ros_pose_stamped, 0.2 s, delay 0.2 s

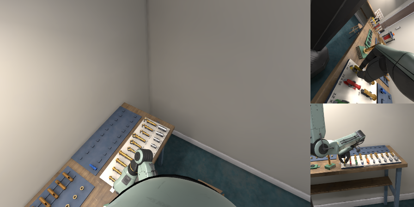R 231 234 45, 4 30 -95, -95 31 5, 0, tips 20 42 148, 22 67 150, 8 53 78, -14 51 69. Base. Camera 105 21 951, 63 18 -76, 27 -96 0
pose: {position: {x: 0.2312, y: 0.2336, z: 0.0452}, orientation: {x: -0.577, y: 0.803, z: 0.110, w: 0.106}}
gripper: {position: 0.0000}
thumb: {thumb_x: 0.0195, thumb_y: 0.0421, thumb_z: 0.1483}
index: {index_x: 0.0222, index_y: 0.0668, index_z: 0.1502}
middle: {middle_x: 0.0082, middle_y: 0.0531, middle_z: 0.0779}
ring: {ring_x: -0.0137, ring_y: 0.0508, ring_z: 0.0692}
base: {forward: 0.0000, left: 0.0000, turn_left: 0.000}

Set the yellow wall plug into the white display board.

pose: {position: {x: 0.2305, y: 0.2325, z: 0.0381}, orientation: {x: -0.576, y: 0.803, z: 0.110, w: 0.107}}
gripper: {position: 0.0004}
thumb: {thumb_x: 0.0195, thumb_y: 0.0441, thumb_z: 0.1483}
index: {index_x: 0.0222, index_y: 0.0648, index_z: 0.1502}
middle: {middle_x: 0.0082, middle_y: 0.0531, middle_z: 0.0789}
ring: {ring_x: -0.0137, ring_y: 0.0509, ring_z: 0.0702}
